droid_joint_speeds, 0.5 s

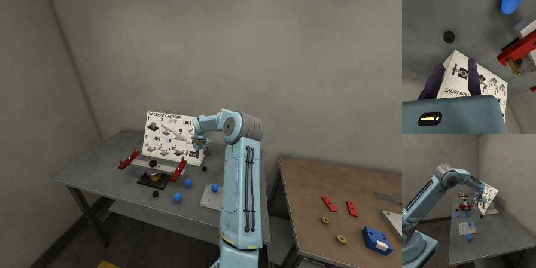R joints 53 43 36 83 -41 71 -34, 565 -284 130, 6 8 -100, -1 100 8, 48. Torso joints 501. Base. Camera 11 129 664, 68 -54 -50, -62 -79 0

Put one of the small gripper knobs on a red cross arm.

[0.03, 0.16, 0.01, 0.07, -0.29, -0.11, -0.44, 0.34, 0.000, 0.000, 0.000, 0.000]
